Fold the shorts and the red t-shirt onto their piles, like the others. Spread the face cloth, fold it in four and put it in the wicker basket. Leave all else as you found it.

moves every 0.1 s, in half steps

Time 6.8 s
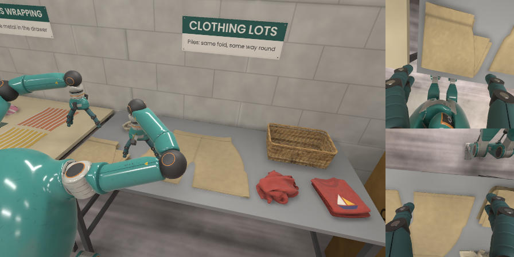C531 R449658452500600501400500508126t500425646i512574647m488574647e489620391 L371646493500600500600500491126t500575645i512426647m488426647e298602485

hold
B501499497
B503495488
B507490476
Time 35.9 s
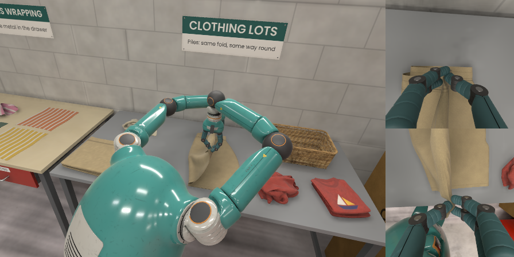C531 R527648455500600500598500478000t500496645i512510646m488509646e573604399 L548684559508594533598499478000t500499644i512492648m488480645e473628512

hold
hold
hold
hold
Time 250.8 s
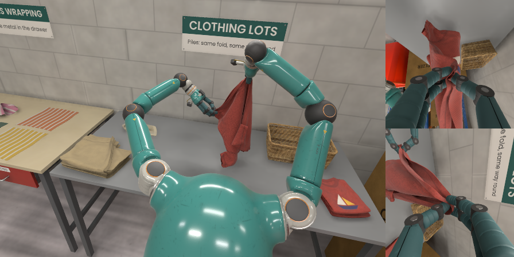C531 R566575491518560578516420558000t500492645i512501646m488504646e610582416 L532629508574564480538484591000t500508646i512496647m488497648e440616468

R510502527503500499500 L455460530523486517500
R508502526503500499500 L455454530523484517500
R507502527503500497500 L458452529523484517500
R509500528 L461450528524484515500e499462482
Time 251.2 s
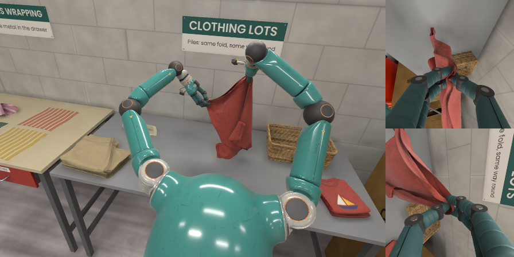C531 R568575497519558579515419556000t500492645i512501646m488504646e609583418 L522620515567574501530472591000t500508645i512496647m488497648e439609464

R510502527503500499500 L463448527524484515500e502460481
R510502527 L466444526523484517500
R508502526503498499500 L471442524521484516500
R509502528 L474440523523484517500
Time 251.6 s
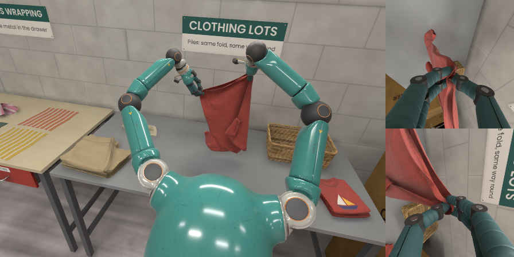C531 R570576503519557580514418555000t500492645i512501646m488504646e608585420 L515608522556580522523460589000t500508645i512496647m488497648e440601461

R509502528503500499500 L477438522523484517500
R508502526503500499500 L484438521523484517500
R508502526503500499500 L491440520523484517500
R510502527503500499500 L495442520523484517500
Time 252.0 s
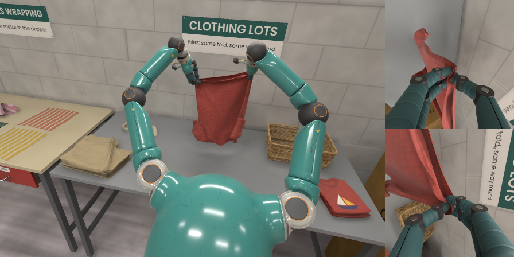C531 R572576509519556581514417554000t500492645i512501646m488504646e607586421 L510595527542581541519448583000t500508645i512496647m488497648e446593458

R509502528 L497446521524484515500
R509502528503500499500 L500448520524484515500
R508502526503500497500 L502448519523484517500e540478494
R510502522 L504454515519486515500e540486499
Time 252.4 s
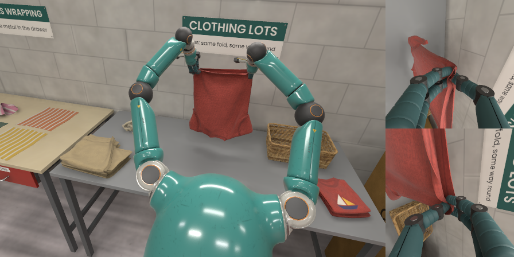C531 R574577516519554582512416553000t500492645i512501646m488504646e605587423 L510583532526576559516436575000t500508645i512497647m488497648e455587456

R509502519 L502464514517488512500i500520489e531492499
R503502517502498501500 L499474511514490508500e521492497
R501500512 L501480507510494507500e515492496
L501488503
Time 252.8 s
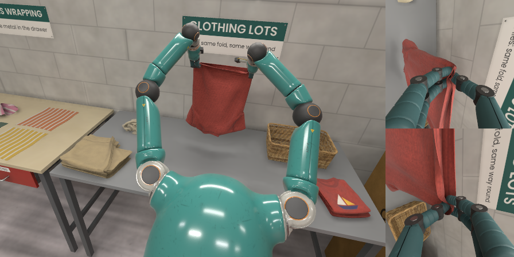C531 R575577519519553582512415552000t500492645i512501646m488504646e604588424 L510576534516571568516430569000t500508645i512497647m488497648e460585456

R502500501501500498500
R500500500
hold
hold
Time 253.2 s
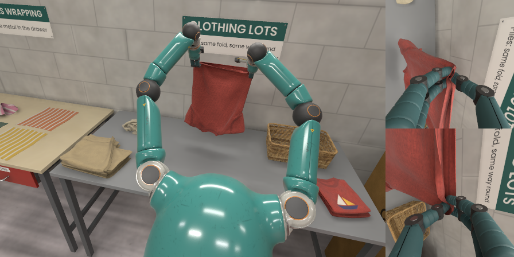C531 R575577519519553583511415552000t500492645i512501646m488504646e604588424 L510576534516571569516430569000t500508645i512497647m488497648e461584456

hold
hold
hold
L500500500
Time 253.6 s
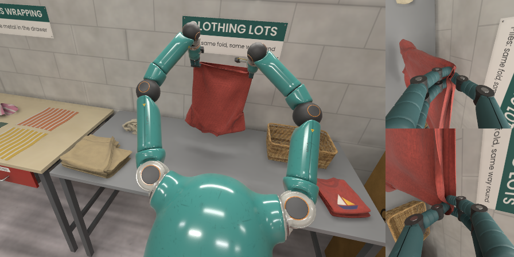C531 R575577519519553583511415552000t500492645i512501646m488504646e604588424 L510576534516571569516430569000t500508645i512497647m488497648e461584456

hold
hold
hold
hold
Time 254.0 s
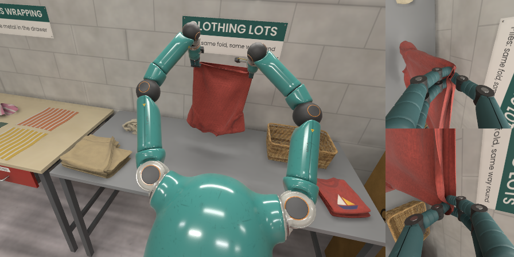C531 R575577519519553583511415552000t500492645i512501646m488504646e604588424 L510576534516571568516430569000t500508645i512497647m488497648e461584456

hold
hold
hold
hold
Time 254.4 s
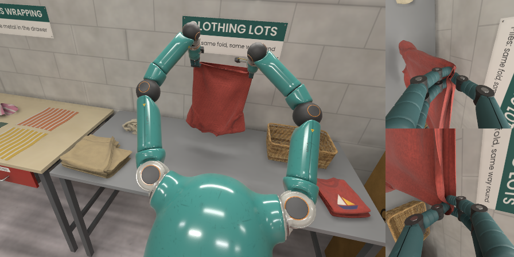C531 R575577519519553583511415552000t500492645i512501646m488504646e604588424 L510576534516571568516430569000t500508645i512497647m488497648e461584456

hold
hold
hold
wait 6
R501502518503500499500 L501502518507500499500
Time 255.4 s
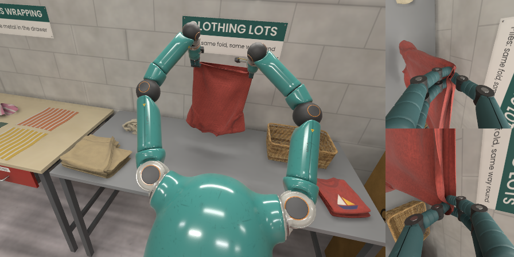C531 R575577519519553583511415552000t500492645i512501646m488504646e604588424 L510576534516571568516430569000t500508645i512497647m488497648e461584456

R500506538507500499500 L501506536512500497500
R499514555512500497500 L501514555518500495500
R501520566517500497500 L502520567524500496500
R502526569517500497500 L505526566527500495500
